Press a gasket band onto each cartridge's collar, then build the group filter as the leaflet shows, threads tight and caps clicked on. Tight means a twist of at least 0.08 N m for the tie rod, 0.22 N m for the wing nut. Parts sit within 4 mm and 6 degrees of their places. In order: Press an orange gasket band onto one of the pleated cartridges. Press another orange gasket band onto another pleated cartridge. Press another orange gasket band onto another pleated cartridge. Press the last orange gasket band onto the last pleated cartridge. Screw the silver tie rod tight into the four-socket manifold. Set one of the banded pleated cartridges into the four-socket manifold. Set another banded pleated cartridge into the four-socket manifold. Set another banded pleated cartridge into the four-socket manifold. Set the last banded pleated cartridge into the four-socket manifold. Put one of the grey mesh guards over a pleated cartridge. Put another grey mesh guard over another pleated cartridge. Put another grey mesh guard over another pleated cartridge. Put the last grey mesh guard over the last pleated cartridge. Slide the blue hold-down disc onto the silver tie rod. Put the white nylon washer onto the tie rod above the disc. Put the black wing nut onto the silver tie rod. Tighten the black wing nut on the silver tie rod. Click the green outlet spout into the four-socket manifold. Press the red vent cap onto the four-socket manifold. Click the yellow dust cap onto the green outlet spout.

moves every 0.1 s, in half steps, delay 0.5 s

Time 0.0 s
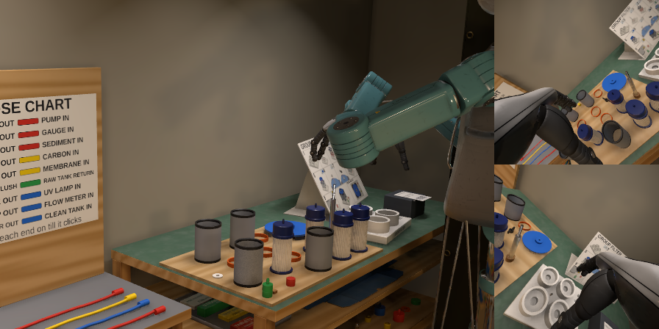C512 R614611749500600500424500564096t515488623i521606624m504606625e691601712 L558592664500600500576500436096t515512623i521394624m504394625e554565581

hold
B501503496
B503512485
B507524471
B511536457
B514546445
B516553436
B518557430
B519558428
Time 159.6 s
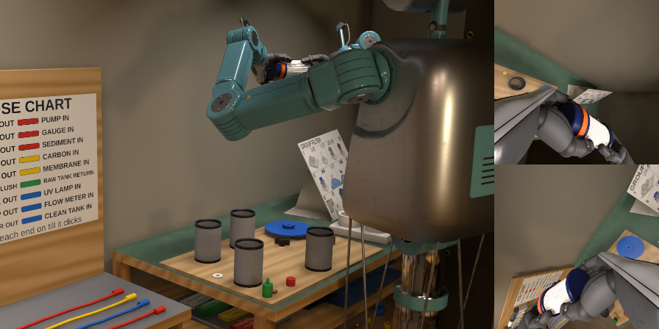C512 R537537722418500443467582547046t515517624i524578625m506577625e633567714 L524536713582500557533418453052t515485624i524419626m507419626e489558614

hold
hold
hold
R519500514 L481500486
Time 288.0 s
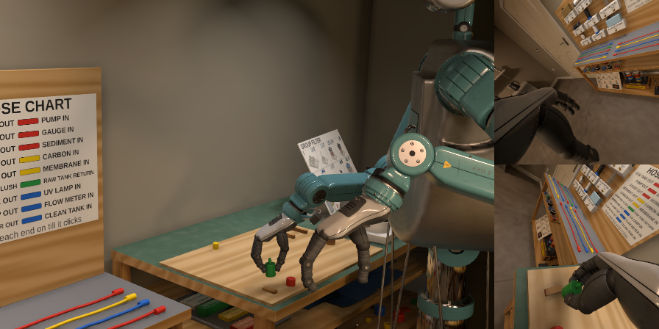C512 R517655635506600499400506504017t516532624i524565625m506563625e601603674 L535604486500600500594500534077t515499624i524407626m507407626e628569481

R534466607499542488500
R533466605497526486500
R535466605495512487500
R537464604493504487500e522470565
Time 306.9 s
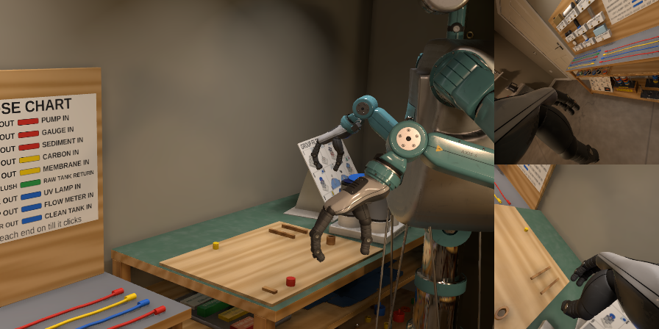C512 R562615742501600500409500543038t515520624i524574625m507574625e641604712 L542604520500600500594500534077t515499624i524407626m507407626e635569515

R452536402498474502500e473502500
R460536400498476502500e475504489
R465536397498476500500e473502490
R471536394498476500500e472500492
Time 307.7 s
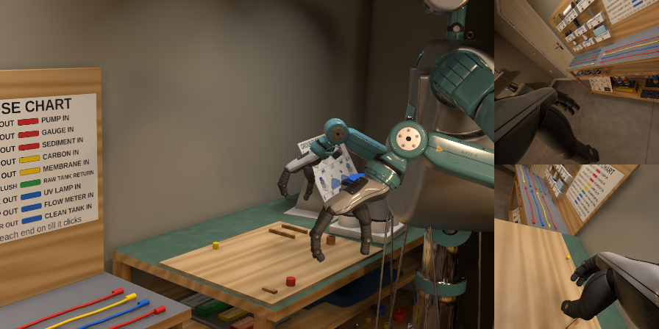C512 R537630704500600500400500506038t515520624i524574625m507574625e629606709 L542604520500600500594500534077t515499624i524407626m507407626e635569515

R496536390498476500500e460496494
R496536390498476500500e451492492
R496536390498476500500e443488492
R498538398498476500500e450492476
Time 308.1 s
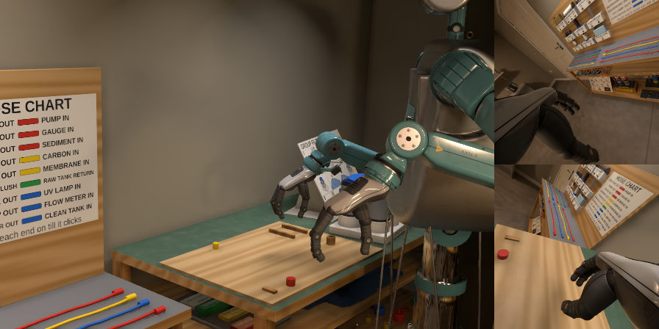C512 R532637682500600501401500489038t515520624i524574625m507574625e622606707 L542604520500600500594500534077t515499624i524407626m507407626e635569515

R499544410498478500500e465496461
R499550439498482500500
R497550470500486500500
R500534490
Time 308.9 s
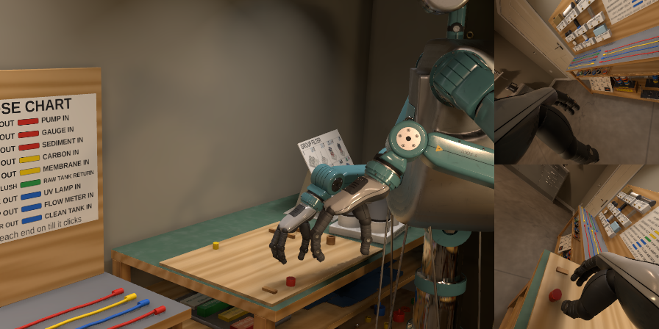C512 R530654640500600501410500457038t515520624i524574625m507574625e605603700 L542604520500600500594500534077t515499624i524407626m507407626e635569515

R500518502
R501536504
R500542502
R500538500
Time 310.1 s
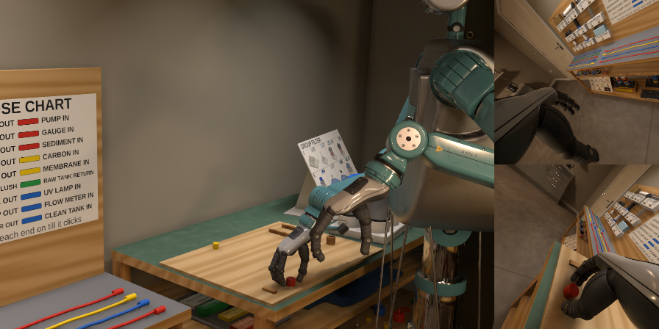C512 R530667639500600500411500454038t515520624i524574625m507574625e605604697 L542604520500600500594500534077t515499624i524407626m507407626e635569515

Rt500498500i500499499m500495500
Rt501508497i499494498m500496498
Rt502519493i498489496m499492496
Rt503522493i498489497m499492496
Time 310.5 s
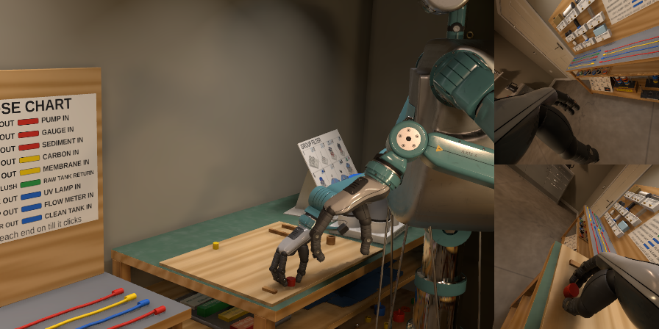C512 R530667639500600500411500454025t515527624i524566626m507567625e605604697 L542604520500600500594500534077t515499624i524407626m507407626e635569515

Rt502519494i498490497m499493497
Ri498489497m500492497
hold
Ri498489496
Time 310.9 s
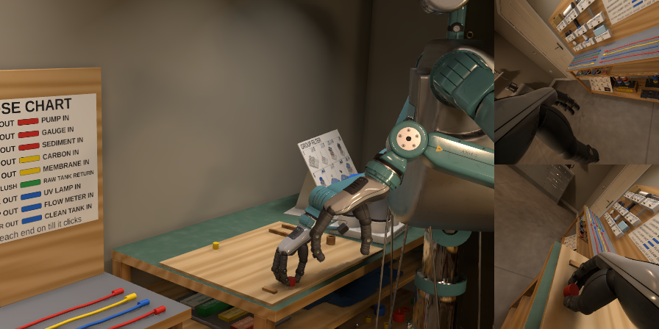C512 R530667639500600500411500454018t515529625i524562626m507562626e605604697 L542604520500600500594500534077t515499624i524407626m507407626e635569515

hold
R500488500500502500500
R500466502502504502500
R494454520503512505500
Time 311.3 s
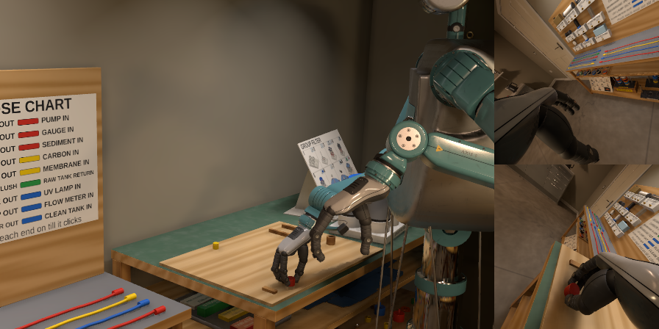C512 R530667639500600500411500454015t514531624i524561626m506561625e605604697 L542604520500600500594500534077t515499624i524407626m507407626e635569515

R483458545504520509500
R475464571507528513500t504520493i498489496
R469466591509534514500t504519494
R467462599510538516500t504520493
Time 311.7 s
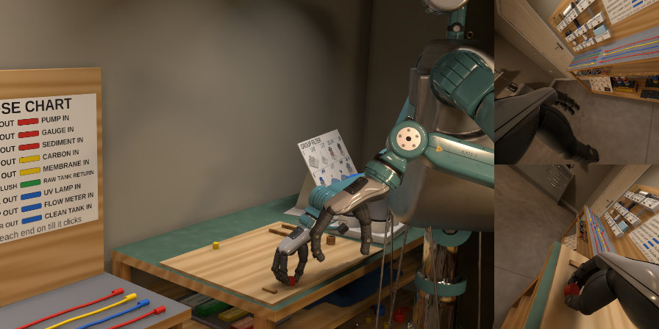C512 R530667639500600500411500454014t514531624i524560625m506561625e605604698 L542604520500600500594500534077t515499624i524407626m507407626e635569515

R469460601510538516500t504522492i497488496m499490496e515500530
R473458600510538518500t505525490i497486495m499489495e511498532
R478458603510538518500t505526490m499488495e512498526
R481458602510538516500i496485494e516500517
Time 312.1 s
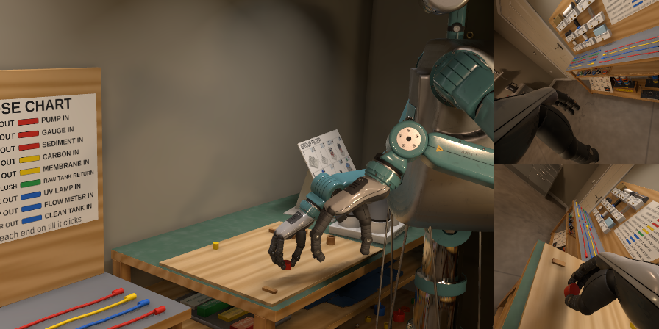C512 R527658648494600504406496467014t514531624i525560625m506561625e609604700 L542604520500600500594500534077t515499624i524407626m507407626e635569515

R485456601510538516500m500489495e515500513
R490452603510540516500e510500510
R496452601507544513500e506498507
R499450600504546509500
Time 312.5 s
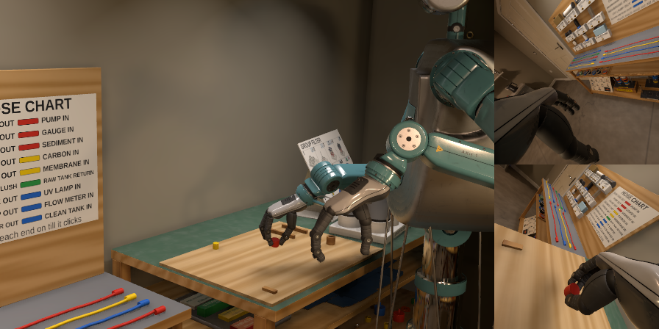C512 R520649669484598513401485492014t514532624i525561626m506561625e612605706 L542604520500600500594500534077t515499624i524407626m507407626e635569515

R501448600499548506500
R506446601499550504500
R512446600498552502500
R517444597497552503500
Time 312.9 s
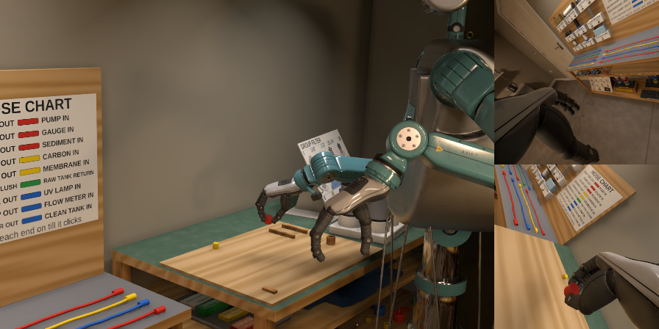C512 R517639691478595524405473518013t515532624i524561626m505560625e615604710 L542604520500600500594500534077t515499624i524407626m507407626e635569515

R519442596497550503500e469492509
R523442595498550502500e466488514
R527442596498550502500e464486514
R531442594497550503500e462484514
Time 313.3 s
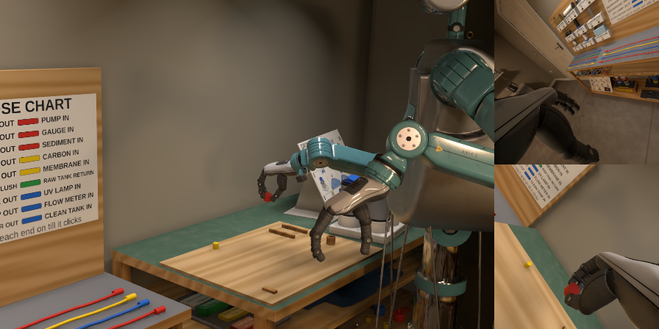C512 R517629713483593531419469549013t515532624i523561626m505560625e614604710 L542604520500600500594500534077t515499624i524407626m507407626e635569515

R533442593497550503500t503525490i498484494
R531442594498552502500
R531442596498552502500e449476511
R535442595497550503500e447474501
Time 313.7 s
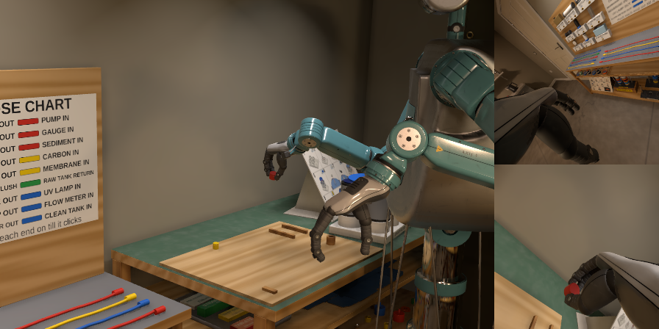C512 R522617733493594533443469576013t515532624i523561626m505560625e608602711 L542604520500600500594500534077t515499624i524407626m507407626e635569515

R539444594497550503500e448470507
R545448593498550502500e449466511
R551452591498550502500e453462520
R560456587498544502500e461466517
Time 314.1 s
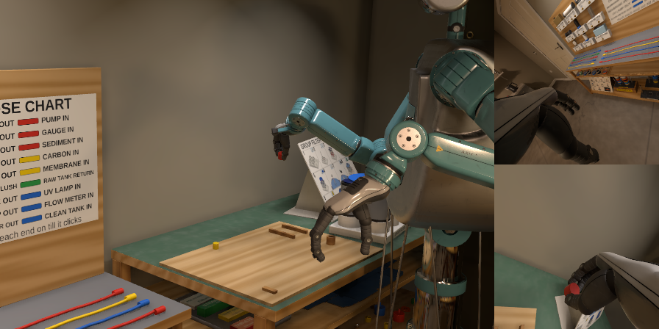C512 R529605753502595532475470592013t515532624i525561626m505560625e600599715 L542604520500600500594500534077t515499624i524407626m507407626e635569515

R569460583498534502500e472472512
R580470575496508501500e495492507
R592482566493476497500e529516510
R604496553493454495500
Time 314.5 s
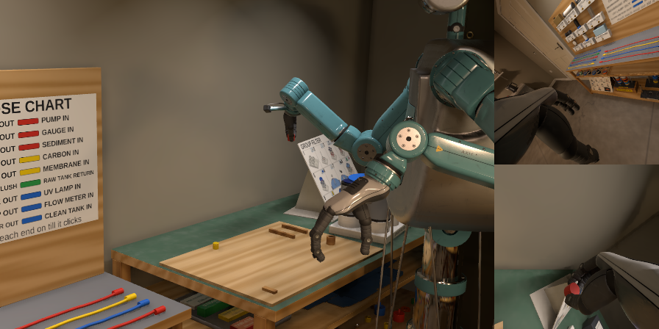C512 R538593772511596527510472596013t514532624i525561626m505560625e589592717 L542604520500600500594500534077t515499624i524407626m507407626e635569515

R611506537493444497500i496484493
R612516525493444497500
R613524512493444497500
R611530504493446495500
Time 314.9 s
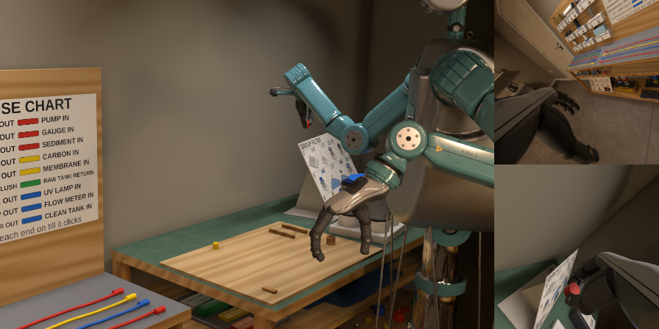C512 R552585789514597521532476592013t514532624i525561626m505560625e584587720 L542604520500600500594500534077t515499624i524407626m507407626e635569515

R611534502493446495500e601526502
R603546502491444496500e609520501
R593562502491444498500
R572582503491446498500
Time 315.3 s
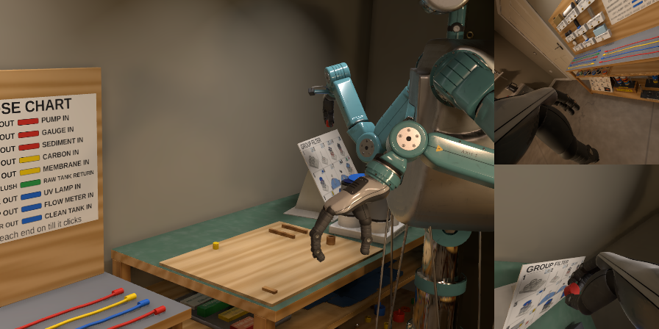C512 R574586798509598519496481598013t514532624i525560625m505560625e599595723 L542604520500600500594500534077t515499624i524407626m507407626e635569515

R548598502491446498500
R525610501491444498500
R510614500491444498500e540498495
R502616502491446498500t506525490i496484494e528494508
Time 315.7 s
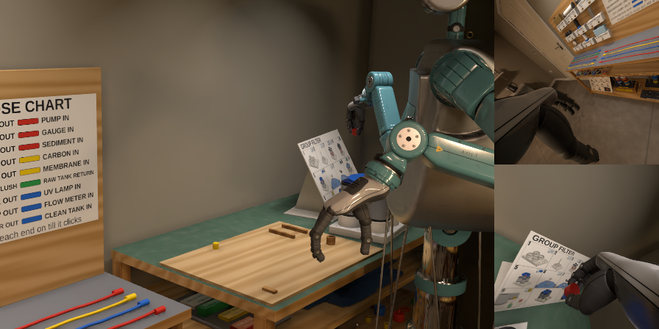C512 R594592799505598517463486592013t514532624i525560625m505560625e620601723 L542604520500600500594500534077t515499624i524407626m507407626e635569515

R498616502491446498500e523488522
R498616500491446496500e518482535
R500614502491446496500e510476547
R500600502493452497500e501474553
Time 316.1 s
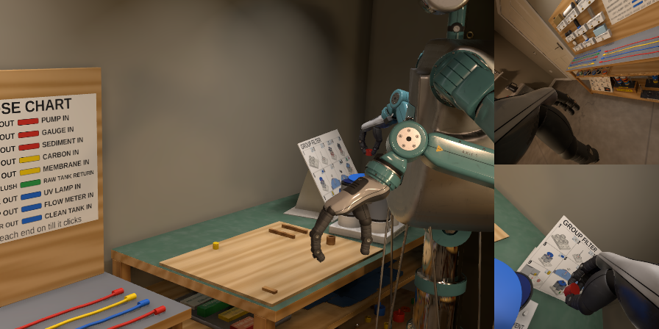C512 R608613799501599511426493567013t514532624i525560625m505560625e636602719 L542604520500600500594500534077t515499624i524407626m507407626e635569515

R500578500496462499500e494476546
R500548498498476498500
R500520500
R500504500500498500500t504522492i496484494m501491496
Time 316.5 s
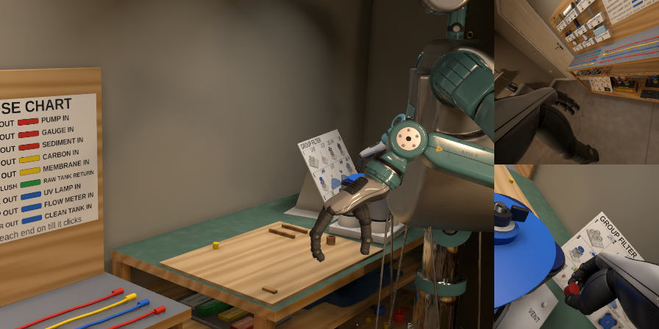C512 R608638799499600504406498533013t515532624i524561625m505560625e641600723 L542604520500600500594500534077t515499624i524407626m507407626e635569515

Rt503517494i497487495m501493497
hold
Rm500493497
hold
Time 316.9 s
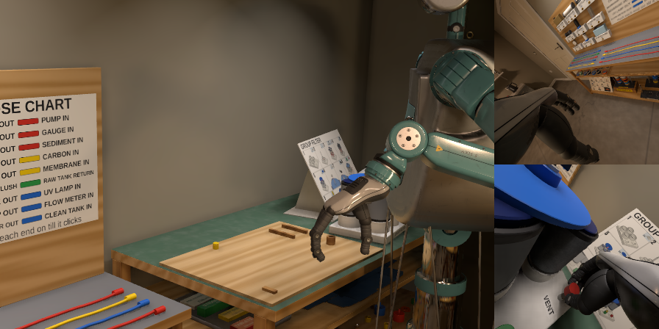C512 R608654799500600500400500507013t515532624i524561625m505560625e640595732 L542604520500600500594500534077t515499624i524407626m507407626e635569515

hold
R504512499501500504500
R506522499499500506500
R504526499
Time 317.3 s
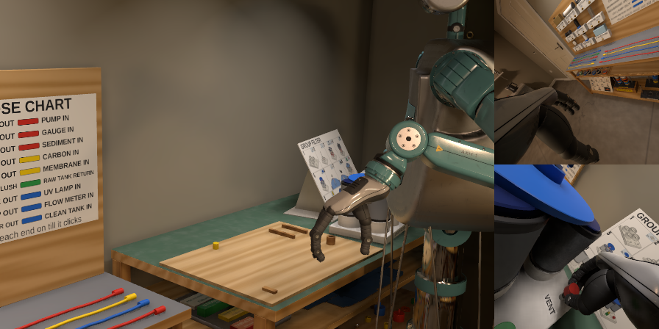C512 R608655799500600500400500505014t515532624i524561625m506560625e640595733 L542604520500600500594500534077t515499624i524407626m507407626e635569515

R500524500
R500524500
R500524498
R500522500t504520493i497486495m500492496
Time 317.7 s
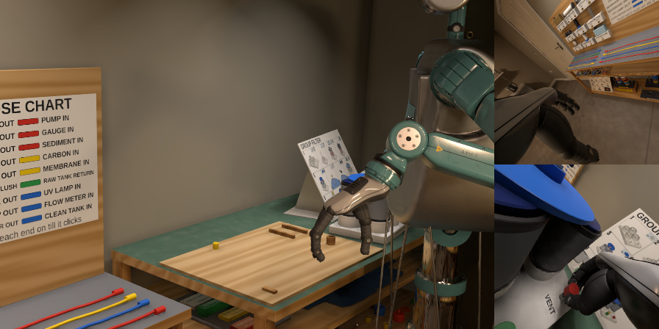C512 R608656799499600500400499505014t515531624i524561625m506560625e640595732 L542604520500600500594500534077t515499624i524407626m507407626e635569515

R502524498t504523491i497484494m500491495
R502522498t504526490i497483494m500490495
Rt503526490i497486495m499489495
hold
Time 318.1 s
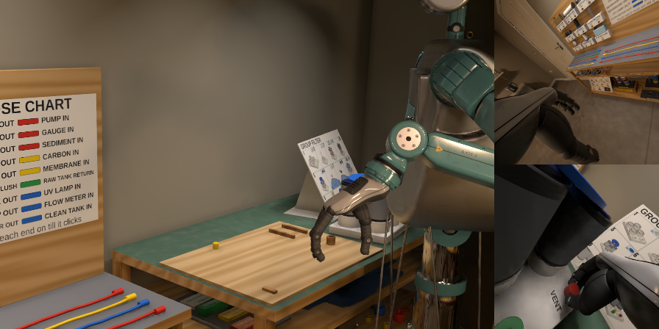C512 R609661799497600500400497505014t515532624i524561625m506561625e639594734 L542604520500600500594500534077t515499624i524407626m507407626e635569515

hold
hold
R502510500
R502500500t503520493i498489496m500492496
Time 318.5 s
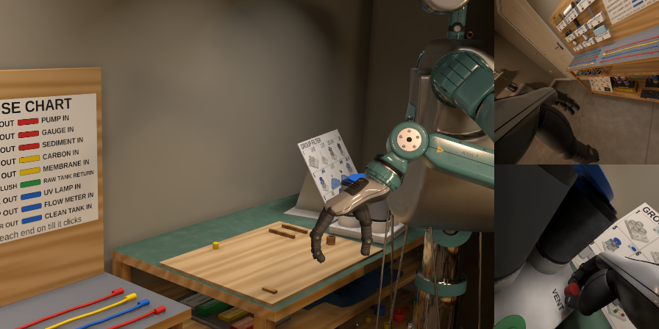C512 R609662799496600501400496505014t515531623i524560625m506560624e639593735 L542604519500600501594500534077t515499624i524407626m507407626e635569515

R500498500t501507498i499496499m500497499
Rt500499500i500501500m500501500
Rt500499500
Rt500498500i500502500m500502500
Rt500498500i500502500m500502500
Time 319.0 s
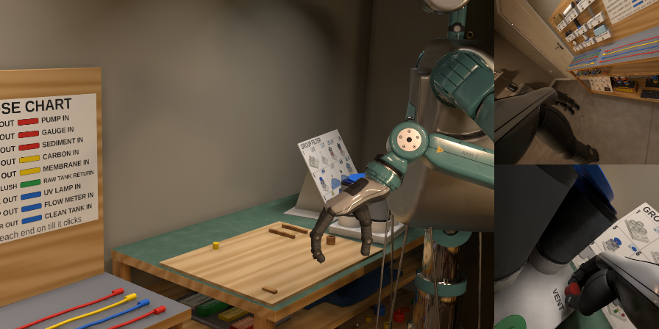C512 R609662799497600500400497505013t514532623i524561625m505560624e639593735 L542605519500600500594500534077t515499624i524407626m507407626e635569515

Rt501494500i500507500m500506500
Rt501493500i499510499m501510500
Rt501495501i499507500m501507501
hold
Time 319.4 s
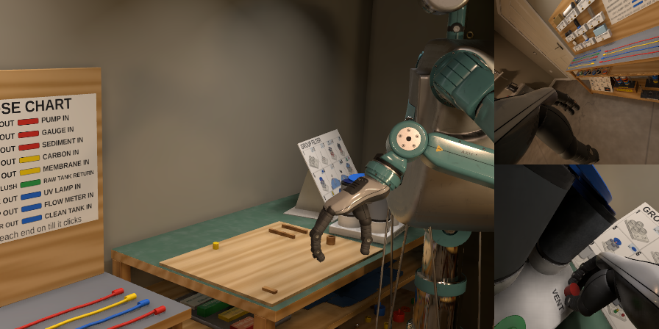C512 R609662799497600500400497505018t514529624i525563626m505562624e639594735 L542604520500600500594500534077t515499624i524407626m507407626e635569515

R500496500
R500476500i500499500
R502450500
R500420500
R500400498500502500500
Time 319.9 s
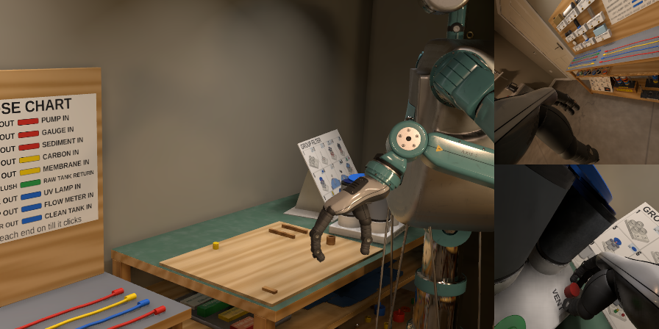C512 R609662799497600500400497505033t515523624i524572625m506571625e639594735 L542604520500600500594500534077t515499624i524407626m507407626e635569515

R500390498
R498392498500502500500e509496502
R484400491e497498503
R467412479498502500500i500499500
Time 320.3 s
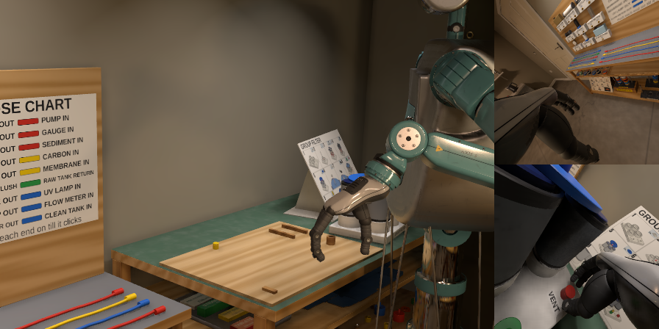C512 R609657799497600500400497505034t515523625i524572626m506571625e640594733 L542604520500600500594500534077t515499624i524407626m507407626e635569515

R440440462
R421470448498502500500
R410490442
R405496441500502500500
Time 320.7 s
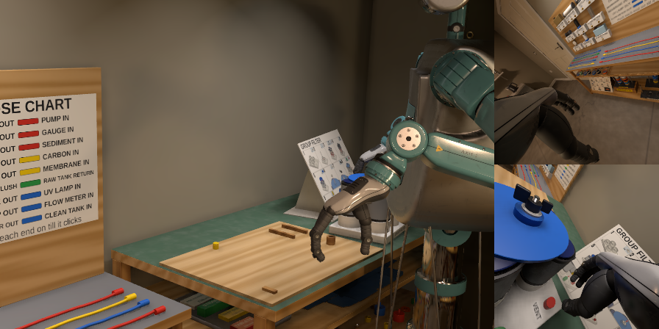C512 R609635799497600501400497506034t515523625i524571626m506571625e644595731 L542604520500600500594500534077t515499624i524407626m507407626e635569515

R405500441500504500500
R407500439e452520466
R407500439e450518466
R405500441500502500500e450512470
